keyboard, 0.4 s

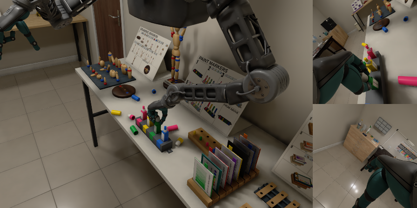R -443 283 742, 0 100 0, -74 0 -67, 96, tips 15 -12 123, 23 106 124, 6 106 125, -10 40 66. L 13 677 899, 0 100 -1, 83 0 -55, 17, tips 16 -30 124, 24 -63 125, 5 -62 125, -10 -41 57. Base. Camera 1585, 1 54 84, 100 -1 0

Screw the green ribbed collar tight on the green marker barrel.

L> r1 e36 x15 thumb -1 -1 -1 middle 1 0 1
